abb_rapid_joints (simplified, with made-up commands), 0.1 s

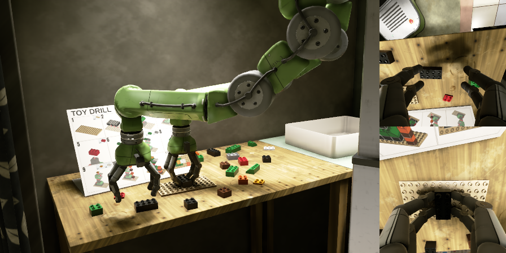R joints -34 8 39 35 150 98 -56, 472 64 30, 1 0 -100, -49 -87 0, 29, tips 18 -22 145, 18 23 146, -18 23 145, -18 -22 146. L joints 19 -25 58 58 152 106 6, 449 299 68, 11 -7 -99, 52 85 0, 80, tips 18 48 147, 18 -47 146, -18 -47 146, -18 48 146. Torso joints 830. Base. Camera -233 901 427, 61 -77 -20, -79 -62 -4
T_ROB_R: MoveAbsJ [-33.9,8.0,38.9,35.0,149.8,97.7,-56.4], v10, fine, tool0;
T_ROB_R: g_MoveTo 29.2;
T_ROB_R: Set_thumb [18.5,-21.7,145.4];
T_ROB_R: Set_index [18.4,23.4,145.7];
T_ROB_R: Set_middle [-18.4,23.3,145.5];
T_ROB_R: Set_ring [-18.4,-22.0,145.7];
T_ROB_L: MoveAbsJ [19.1,-24.5,58.5,58.2,152.3,105.7,6.1], v10, fine, tool0;
T_ROB_L: g_MoveTo 79.8;
T_ROB_L: Set_thumb [18.4,48.3,146.7];
T_ROB_L: Set_index [18.4,-47.5,146.5];
T_ROB_L: Set_middle [-18.4,-47.5,146.5];
T_ROB_L: Set_ring [-18.4,47.5,146.5];
Set_torso [829.5];
Set_base [0.0,0.0,0.0];

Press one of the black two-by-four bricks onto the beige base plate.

T_ROB_R: MoveAbsJ [-33.9,8.1,38.7,34.9,150.0,97.5,-56.3], v20, fine, tool0;
T_ROB_R: g_MoveTo 31.2;
T_ROB_R: Set_thumb [18.5,-23.3,145.4];
T_ROB_R: Set_index [18.4,24.9,145.7];
T_ROB_R: Set_middle [-18.4,24.7,145.5];
T_ROB_R: Set_ring [-18.4,-23.4,145.7];
T_ROB_L: g_MoveTo 80.2;
T_ROB_L: Set_thumb [18.4,48.4,146.7];
T_ROB_L: Set_index [18.4,-47.7,146.5];
T_ROB_L: Set_middle [-18.4,-47.7,146.5];
T_ROB_L: Set_ring [-18.4,47.7,146.5];
Set_base [0.2,0.1,0.0];
